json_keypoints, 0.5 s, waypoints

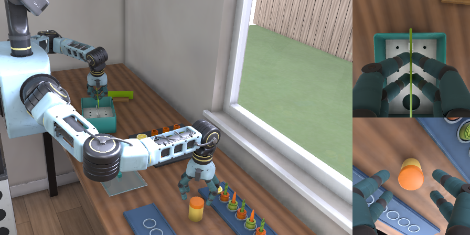R 448 -493 92, 0 1 -100, 71 -70 -1, 60, tips 19 -38 131, 19 38 131, -19 38 131, -19 -38 131. L 380 266 122, 9 36 -93, 96 -27 -1, 0, tips 18 6 130, 19 -7 130, -19 -6 131, -19 6 131. Base. Camera -103 -1266 856, 45 76 -47, 88 -48 6
{"right": {"points": [448.4, -494.5, 212.2, 419.7, -465.3, 92.5, 476.5, -521.4, 91.8], "thumb": [18.6, -38.1, 130.8], "index": [18.6, 37.9, 130.9], "middle": [-18.6, 37.8, 131.3], "ring": [-18.6, -37.8, 131.3]}, "left": {"points": [369.0, 222.5, 233.5, 389.8, 262.9, 121.9, 370.5, 268.2, 122.1], "thumb": [18.5, 5.6, 130.2], "index": [18.6, -7.1, 130.5], "middle": [-18.6, -6.5, 130.6], "ring": [-18.6, 6.2, 130.5]}, "base": [0.0, 0.0, 0.000]}

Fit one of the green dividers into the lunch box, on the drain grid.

{"right": {"points": [447.4, -494.2, 212.1, 419.5, -465.4, 92.1, 476.6, -521.6, 92.1], "thumb": [18.6, -37.5, 130.8], "index": [18.6, 38.2, 130.9], "middle": [-18.6, 37.9, 131.2], "ring": [-18.6, -37.8, 131.2]}, "left": {"points": [368.9, 222.9, 194.2, 389.9, 263.1, 82.6, 370.6, 268.6, 82.8], "thumb": [18.4, -11.9, 120.1], "index": [18.6, 21.7, 111.6], "middle": [-18.6, 21.4, 111.4], "ring": [-18.6, -21.7, 112.0]}, "base": [0.2, -0.1, 0.000]}
